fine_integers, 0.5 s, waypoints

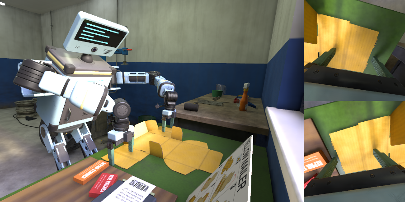R 570 -163 20, 0 6 -100, -2 100 6, 110. L 562 282 18, 0 -6 -100, -1 100 -6, 109. Base. Camera 1008 -647 375, -52 84 -18, 84 54 5
56951,-16316,1953,-384,31382,894,11000,56160,28181,1823,185,-31360,894,10950,0,0,0

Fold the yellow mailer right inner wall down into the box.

56930,-15108,1234,-386,31384,893,11000,56146,26703,1097,193,-31369,887,11000,-16,1,0
